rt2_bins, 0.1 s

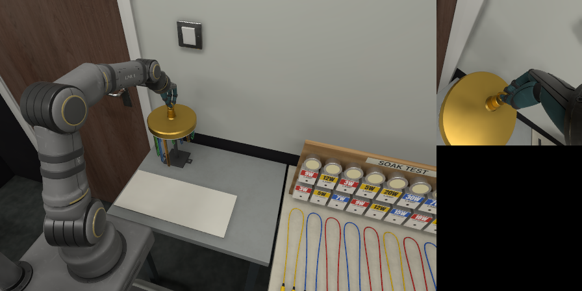R 565 5 281, 0 0 -100, 99 -13 0, 0, tips 12 37 103, 19 41 105, 6 43 105. Base. Camera -151 -391 847, 69 21 -69, 30 -95 1

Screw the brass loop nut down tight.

0 128 128 128 128 128 109 255 128 128 128 128 128 128 128 128 128 128 128 128
